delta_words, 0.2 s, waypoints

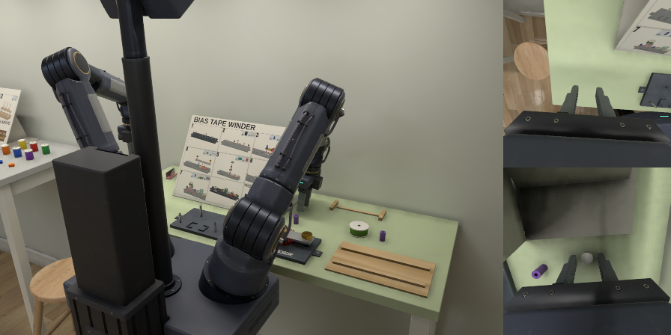R 154 642 1276, -13 99 6, 48 0 88, 38. L -400 512 1384, 0 100 0, 87 0 -49, 31. Base. Camera 663, -1 37 93, 100 2 0

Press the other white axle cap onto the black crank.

R down 6 away 1 tipaway 0 L right 0 tipaway 0
